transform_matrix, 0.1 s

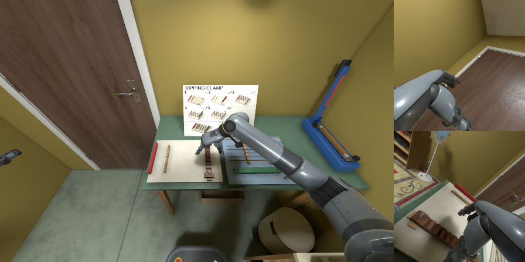R 555 -58 80, 2 2 -100, 2 100 3, 70, tips 17 -13 122, 29 104 124, 6 44 75, -13 40 66. L 340 483 393, 99 -10 10, -8 -97 -24, 96, tips 17 13 122, 29 -106 123, 6 -107 125, -18 -107 121. Base. Head 0 46. Camera 156 0 649, 69 0 -73, 0 -100 0
right matrix: -1.000 0.018 0.019 0.555 0.019 1.000 0.025 -0.058 -0.018 0.025 -1.000 0.080; gripper: 0.070; thumb: 0.017 -0.013 0.122; index: 0.029 0.104 0.124; middle: 0.006 0.044 0.075; ring: -0.013 0.040 0.066
left matrix: -0.122 -0.077 0.990 0.340 -0.232 -0.967 -0.103 0.483 0.965 -0.242 0.100 0.393; gripper: 0.096; thumb: 0.017 0.013 0.122; index: 0.029 -0.106 0.123; middle: 0.006 -0.107 0.125; ring: -0.018 -0.107 0.121
base: 0.000 0.000 0.000
head: 0.001 0.798

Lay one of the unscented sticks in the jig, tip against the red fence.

right matrix: -0.996 0.087 0.037 0.554 0.088 0.995 0.049 -0.064 -0.033 0.052 -0.998 0.081; gripper: 0.054; thumb: 0.017 0.001 0.124; index: 0.028 0.096 0.125; middle: 0.006 0.043 0.074
left matrix: -0.123 -0.077 0.989 0.340 -0.233 -0.967 -0.105 0.483 0.965 -0.243 0.101 0.394; index: 0.029 -0.106 0.124
